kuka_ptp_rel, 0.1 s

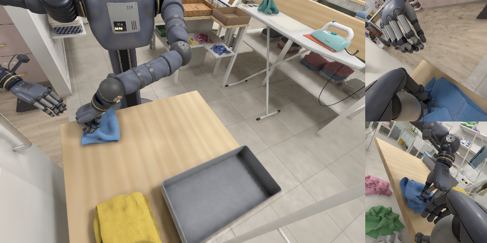R joints 55 109 -89 124 163 -27 -97, 341 -344 861, 20 29 -94, 64 69 35, 28, tips 15 25 124, 21 69 125, 4 68 125, -12 69 121, -28 71 109. L joints 74 -10 -88 63 98 -59 -44, 437 -237 824, 0 0 -100, 34 94 0, 0, tips 13 -41 125, 22 -47 125, 4 -48 125, -13 -47 122, -27 -49 109. Torso joints 626. Base. Camera 929 -160 1389, -52 36 -77, 44 89 12

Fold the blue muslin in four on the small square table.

R: GRIP(28.5)
L: PTP_REL {A1 0.81, A2 0.55, A3 -0.44, A4 1.01, A5 0.45, A6 0.43, A7 1.07}
